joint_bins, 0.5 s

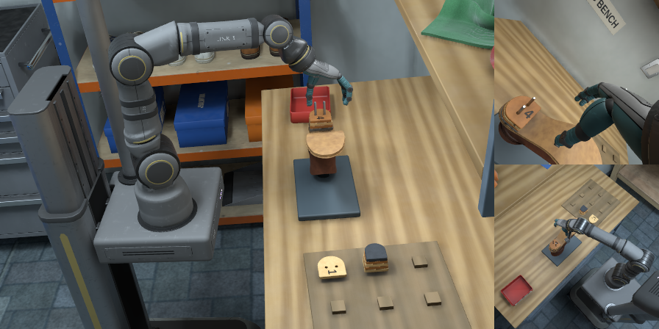R joints -22 -8 -5 104 -12 48 18, 464 106 261, 0 0 -100, 100 6 0, 69, tips 12 -2 105, 18 80 105, 3 80 105. Torso joints 485. Base. Camera 444 -1151 1002, -12 80 -58, 99 7 -10

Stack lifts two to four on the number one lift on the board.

120 133 149 130 108 129 167 221 128 128 128 128 128 128 128 128 128 128 128 128 128
